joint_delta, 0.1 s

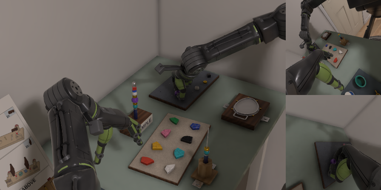R joints 103 54 -122 96 56 -70 102, 545 -379 15, 0 1 -100, 67 -75 -1, 6, tips 18 31 107, 18 61 108, 6 44 67, -10 41 59, -21 40 53. L joints 85 24 -73 71 116 -89 -66, 495 54 137, -2 0 -100, 42 91 -1, 96, tips 15 12 123, 21 -106 124, 4 -106 125, -13 -107 122, -28 -104 102. Torso joints 332. Base. Camera 65 609 789, 44 -69 -57, -86 -52 -3

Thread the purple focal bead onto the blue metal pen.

R529509515528518462491494t499502499i501495498m500501498r500501499l500500500 L500501500501500500500500 B500500500
